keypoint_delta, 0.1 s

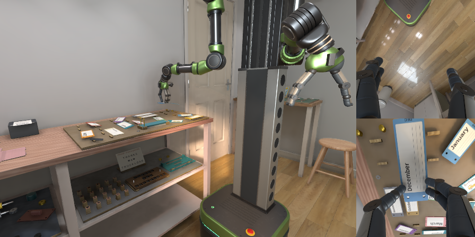R -111 167 1369, 0 100 1, 65 1 -76, 39, tips 0 -29 146, 12 27 147, -12 27 147. L 418 80 538, 0 100 0, 97 0 -25, 126, tips 0 75 145, 12 -74 147, -12 -74 147. Base. Camera 295, -1 22 98, 100 3 0

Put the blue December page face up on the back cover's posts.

R486494435510501489491501511t500512497i500490498m500491498 L500500500500500500500500500 B500500500
